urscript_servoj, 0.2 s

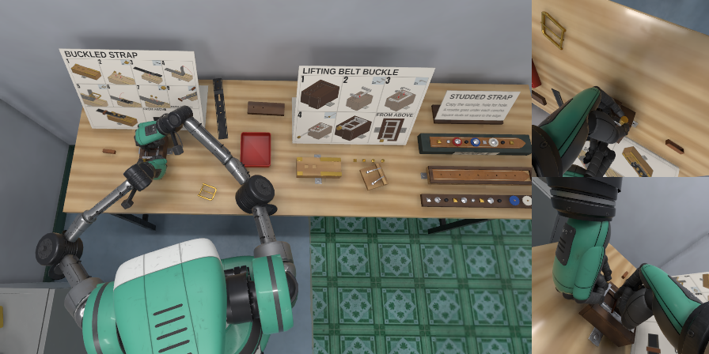R joints 86 1 -53 51 93 -72 -53, 601 136 65, -1 25 -97, -3 97 25, 0, tips 21 44 80, 17 50 125, 6 43 74, -10 40 66, -22 39 60. L joints 76 42 -59 115 50 -95 -66, 559 156 50, 71 48 -52, 11 65 75, 6, tips 15 -31 124, 15 -61 126, 6 -43 74, -10 -40 66, -21 -39 59. Torso joints 169. Base. Camera 121 -187 1149, 28 -5 -96, -16 -99 1
servoj([1.4942, 0.0089, -0.9239, 0.8883, 1.6223, -1.2624, -0.9293]) # right
rq_move(255) # right
set_thumb([0.021, 0.044, 0.080]) # right
set_index([0.017, 0.050, 0.125]) # right
set_middle([0.006, 0.043, 0.074]) # right
set_ring([-0.010, 0.040, 0.066]) # right
set_little([-0.022, 0.039, 0.060]) # right
servoj([1.3288, 0.7284, -1.0383, 2.0136, 0.8665, -1.6497, -1.1526]) # left
rq_move(239) # left
set_thumb([0.015, -0.031, 0.124]) # left
set_index([0.015, -0.061, 0.126]) # left
set_middle([0.006, -0.043, 0.074]) # left
set_ring([-0.010, -0.040, 0.066]) # left
set_little([-0.021, -0.039, 0.059]) # left
set_torso([0.169])
set_base([0.000, 0.000, 0.0000])

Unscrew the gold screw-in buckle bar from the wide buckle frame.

servoj([1.4953, 0.0050, -0.9250, 0.8797, 1.6206, -1.2617, -0.9332]) # right
set_index([0.016, 0.053, 0.125]) # right
set_middle([0.006, 0.043, 0.075]) # right
set_ring([-0.009, 0.040, 0.066]) # right
set_little([-0.022, 0.038, 0.060]) # right
servoj([1.2545, 0.8021, -0.9126, 2.0118, 1.0190, -1.5167, -1.1631]) # left
rq_move(255) # left
set_thumb([0.017, -0.048, 0.119]) # left
set_index([0.018, -0.044, 0.119]) # left
set_middle([0.006, -0.043, 0.072]) # left
set_ring([-0.010, -0.040, 0.064]) # left
set_little([-0.021, -0.039, 0.057]) # left
